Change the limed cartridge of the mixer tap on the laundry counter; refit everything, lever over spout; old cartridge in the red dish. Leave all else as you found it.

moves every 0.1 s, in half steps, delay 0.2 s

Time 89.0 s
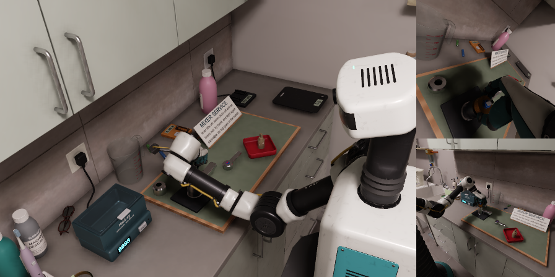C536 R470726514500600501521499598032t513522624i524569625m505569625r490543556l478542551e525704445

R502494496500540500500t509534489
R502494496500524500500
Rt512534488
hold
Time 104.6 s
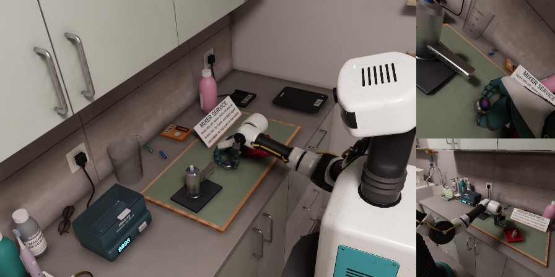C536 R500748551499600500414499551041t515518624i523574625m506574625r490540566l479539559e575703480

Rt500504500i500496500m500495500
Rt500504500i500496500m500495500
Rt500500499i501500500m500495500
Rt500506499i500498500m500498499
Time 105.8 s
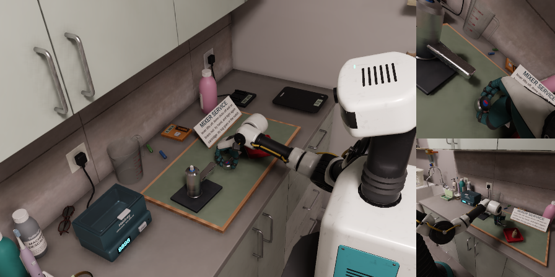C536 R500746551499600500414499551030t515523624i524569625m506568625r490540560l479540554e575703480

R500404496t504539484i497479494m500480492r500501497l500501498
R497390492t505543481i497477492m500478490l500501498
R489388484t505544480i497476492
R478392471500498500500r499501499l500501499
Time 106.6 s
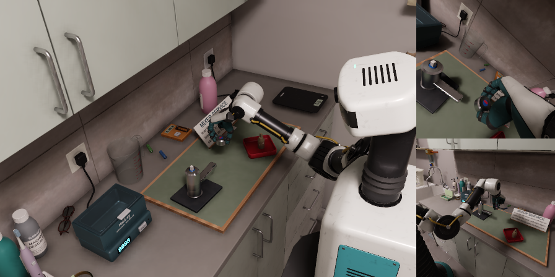C536 R491711540499600501414499550030t515524624i524569625m507568625r490542556l478542551e571697485

R428490411
R428496411500498500500
R437498420501498498500
R447500431
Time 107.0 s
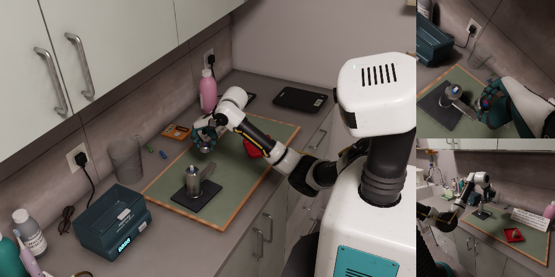C536 R479709525499600501413499550030t515524624i523569625m506568625r490543556l478542551e554704474

R465506452500498500500
R480514471
R495514487
hold
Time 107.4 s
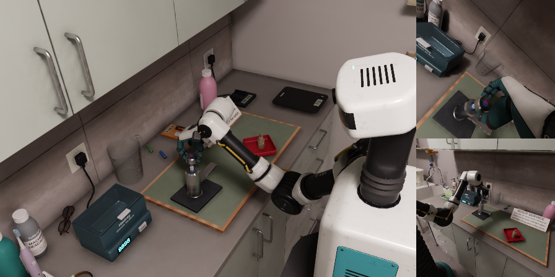C536 R470711515499600501413499549030t515524624i523569625m506568625r490543556l478542551e545707464

hold
R500496496
hold
hold
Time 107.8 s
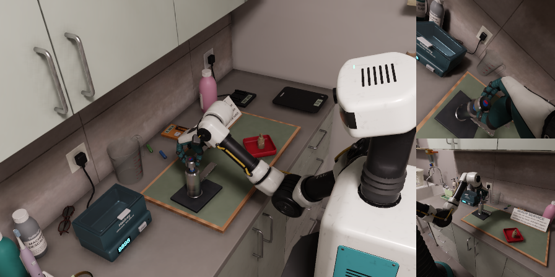C536 R470712514499600501413499549030t515524624i523569625m506568625r490543556l478542551e545708463

R501496498
R501498498500498500500
R503500499500496500500
R503506499500494500500
R501512498
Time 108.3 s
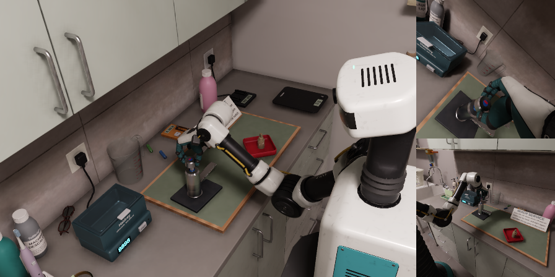C536 R470713514499600501412499547030t515524624i523569625m506568625r490543556l478542551e545708463

R502514496
R502516496
R502520496
R501526498
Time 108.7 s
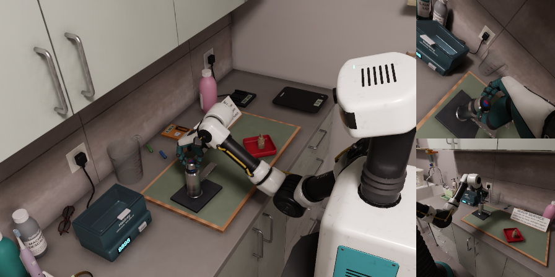C536 R470715514499600501411498546030t515523624i523569625m506567625r490543556l478542551e546709463

R501534498
R501540498
R501544498
R500548500
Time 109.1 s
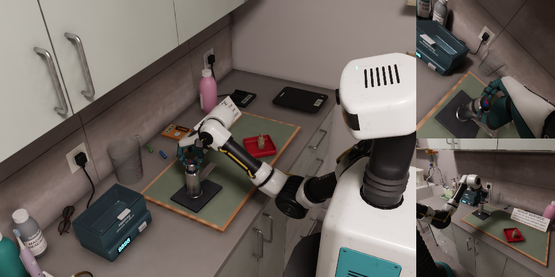C536 R470716514497600502411497546030t515524624i523569625m506567625r490543556l478542551e547709463

R500546500
R501542498
hold
hold
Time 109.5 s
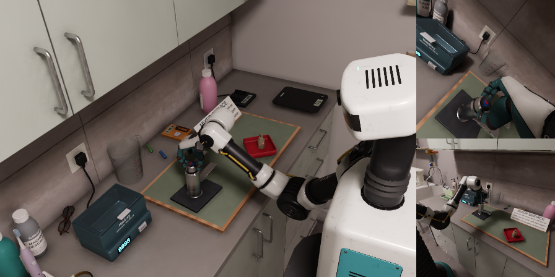C536 R470718514497600502411496546030t515523624i523569625m506567625r490543556l478542551e548710463

R501540498
R501544498
R501546498
hold
hold
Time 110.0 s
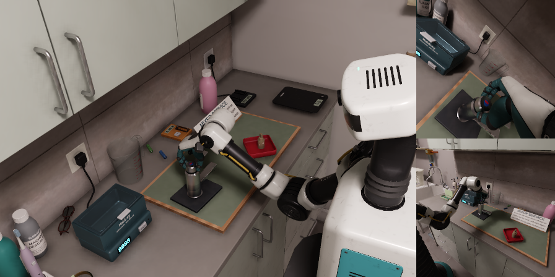C536 R470718514497600502411496546030t515523624i523568625m506566624r490543556l478542551e548710462

hold
R501530498
R503518499
R501508498
R502500496
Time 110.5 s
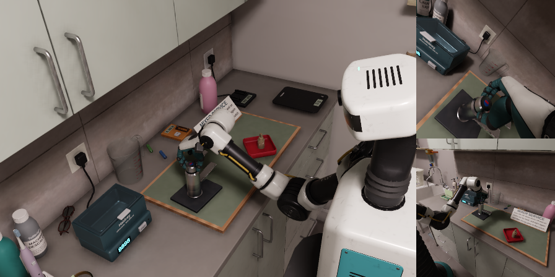C536 R470718514498600501411497546030t515522624i523568625m506566624r490543556l478542551e548710463

R502498496
hold
hold
R500496496500500500500
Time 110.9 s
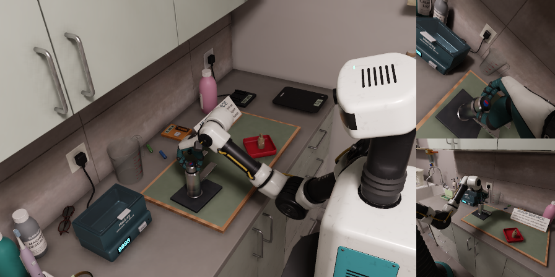C536 R470718514499600501411499546030t515522624i523568625m506566624r490543556l478542551e547709463

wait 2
R502496496
Rt503530491i499486496m500487495
R502498496500504500500t500505499i500498499m500497499
R503500497t500498500i500502500m500501500
R503500497501500498500t500497500i499504500m500503500
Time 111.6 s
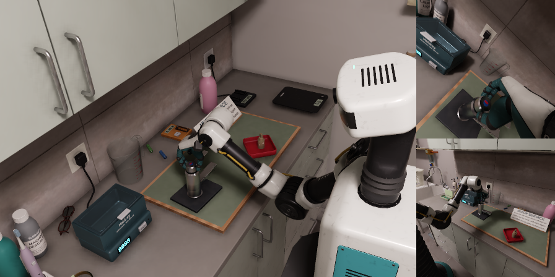C536 R470718514499600501411498546031t515522624i524569625m506567624r490543556l478542551e547710462

Rt500492499i499508500m500507500r500499501l500499501
R501498498500498500500t500487499i500515500m500516500r500499502
Rt500492500i500511500m500513500r500498506l501498505
Rt500497500i501504500m500506500r500499504l501499504
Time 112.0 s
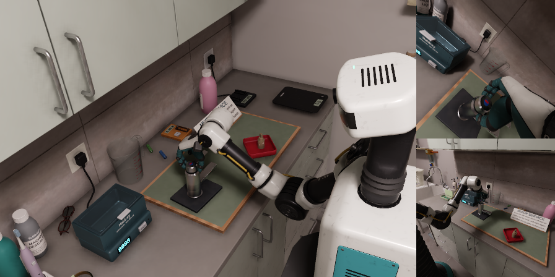C536 R470718514499600501411499546055t515511624i523582625m506580625r490542557l478541552e547710462

R502492496t500501500i500498500r500499507
R502480496t500502500l500500502
R502462496i500499500r500499503
R502438496r500500502l500500502
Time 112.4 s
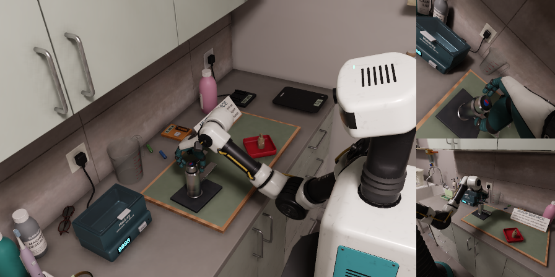C536 R470716514499600501411499546056t515511624i523582625m506582625r490540565l478540556e547709463

R504420495r500500501
R512414492l500500502
R516422488
R516442488
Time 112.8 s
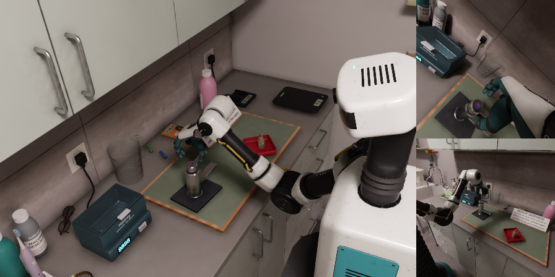C536 R472702514499600501411498546055t515512624i524582625m506582625r490540566l478540558e543705466

R510464491
hold
R502494496
hold
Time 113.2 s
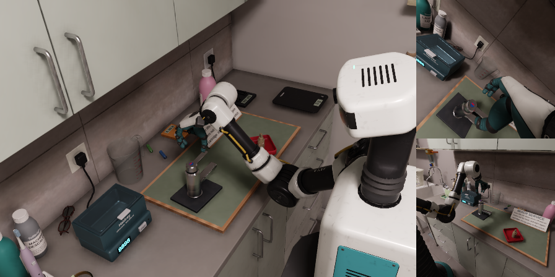C536 R473696513499600501411499546055t515512624i524582625m506582625r490540566l478540559e542702468

hold
hold
hold
hold
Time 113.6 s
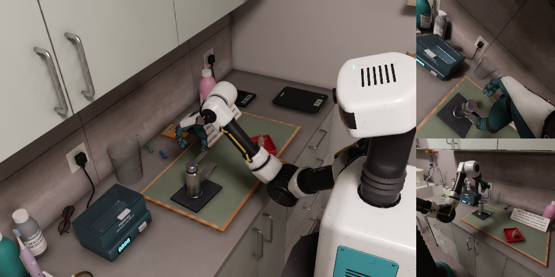C536 R474696513499600501411499546055t515512624i524582625m506582625r490540566l478540559e542702468

hold
hold
hold
hold
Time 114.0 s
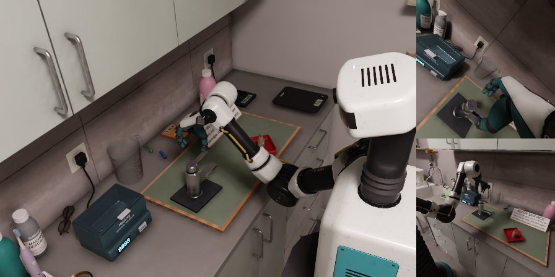C536 R474696513499600501411499546055t515512624i524582625m506582625r490540566l478540559e542702468

done
